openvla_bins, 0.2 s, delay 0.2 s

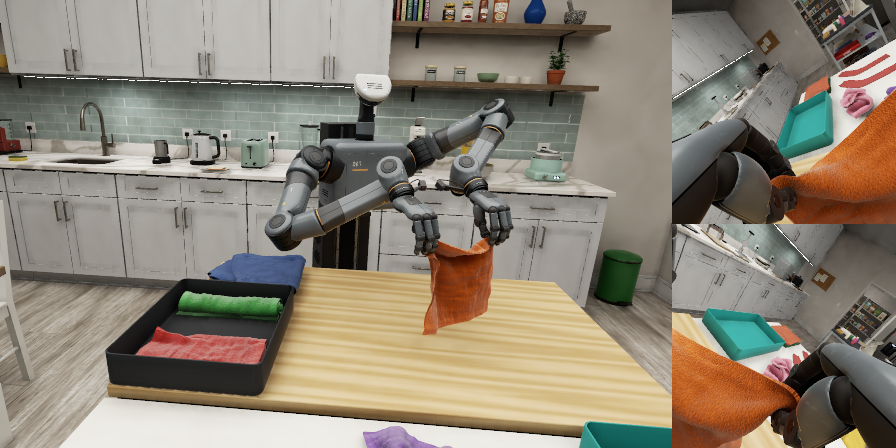R 219 58 1020, 11 99 7, 35 3 -94, 0, tips 17 42 121, 25 58 124, 6 56 123, -13 54 121. L 400 41 1086, 7 100 3, -37 0 93, 1, tips 17 -41 122, 25 -59 124, 6 -59 125, -13 -54 121. Base. Camera 1388, 3 -96 -28

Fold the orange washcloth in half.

128 128 128 128 128 128 0 128 128 128 128 128 128 128 128 128 128 128 128 128 128 128 128 128 128 0 128 128 128 128 128 128 128 128 128 128 128 128 128 128 128
